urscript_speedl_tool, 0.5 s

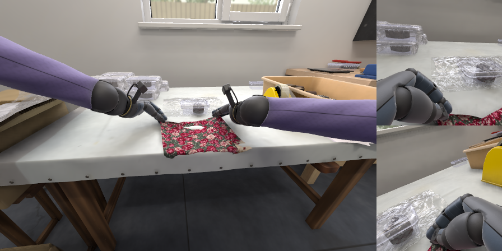R 105 204 478, -63 55 55, 66 1 75, 0, tips 18 40 106, 26 41 107, 7 41 107. L -94 207 441, 67 72 16, 23 0 -97, 0, tips 17 -38 106, 26 -41 107, 7 -41 107. Head -6 27. Camera 989, 0 47 89, 100 0 0

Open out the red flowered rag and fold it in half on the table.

speedl(in_tool([0.002, 0.003, 0.004, -0.01, 0.01, 0.01]), a=5) # right
rq_move(255) # right
set_thumb([0.000, 0.000, 0.000]) # right
set_index([0.000, 0.000, 0.000]) # right
set_middle([0.000, 0.000, 0.000]) # right
speedl(in_tool([0.000, -0.006, 0.000, 0.00, 0.00, 0.00]), a=5) # left
rq_move(255) # left
set_thumb([0.000, 0.000, 0.000]) # left
set_index([0.000, 0.000, 0.000]) # left
set_middle([0.000, 0.000, 0.000]) # left
set_head([0.00, 0.00])
